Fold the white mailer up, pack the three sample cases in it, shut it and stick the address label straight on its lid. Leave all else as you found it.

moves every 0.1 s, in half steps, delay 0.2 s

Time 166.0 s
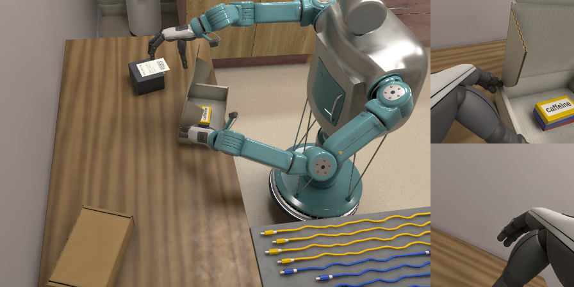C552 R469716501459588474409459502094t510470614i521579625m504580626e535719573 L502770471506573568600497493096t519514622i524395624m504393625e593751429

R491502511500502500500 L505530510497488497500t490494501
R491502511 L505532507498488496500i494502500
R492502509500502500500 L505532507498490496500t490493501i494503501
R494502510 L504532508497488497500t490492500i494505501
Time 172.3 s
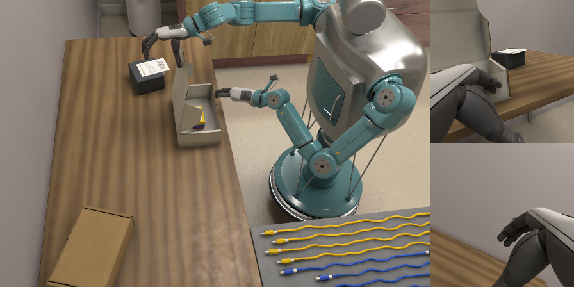C552 R464716501460588474409459501094t510470614i521579625m504580626e535717573 L531781528471576558596527511096t515512623i521394624m504394625e611778449

hold
R502498501
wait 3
L515480470501496496500
L529460441502492491500
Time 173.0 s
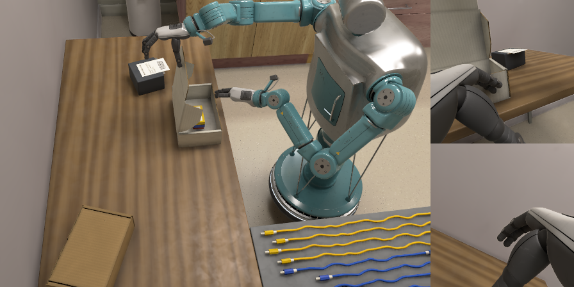C552 R465715502460588474409459501094t510470614i521579625m504580626e535717573 L531781528471576558596527511096t515512623i521394624m504394625e611778449

R501500498 L529450417502490488500
L522448403502492486500e503476432
L511448394502494486500e501464422
L504454388503494484500e505460420
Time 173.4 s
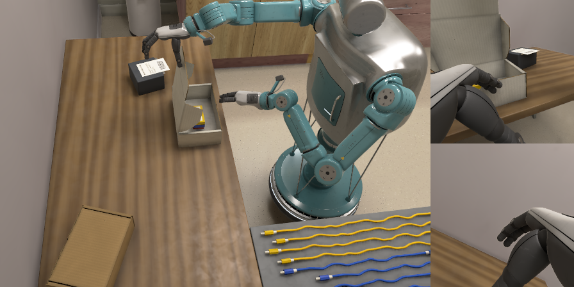C552 R465715502460588474409459501094t510470614i521579625m504580626e535717573 L536772512474577558596519518096t515512623i521394624m504394625e613776438

R499500502 L492466386503496484500
R496500505 L478478384504500483500
R498500506 L461488391504500483500
R499500504 L447494405504500485500
